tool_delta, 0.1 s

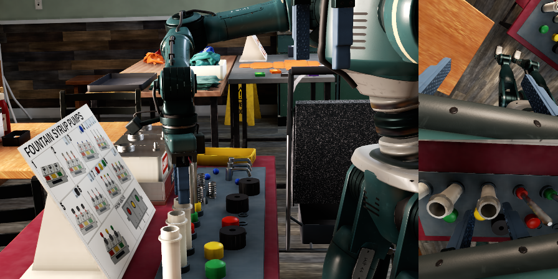R -64 377 1172, 0 100 1, -17 -1 99, 44. L 141 89 843, 0 100 0, -26 0 96, 110. Base. Camera 499, -1 23 97, 100 3 0

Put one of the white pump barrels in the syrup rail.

R500500509500500500460 L500500500 B500500500
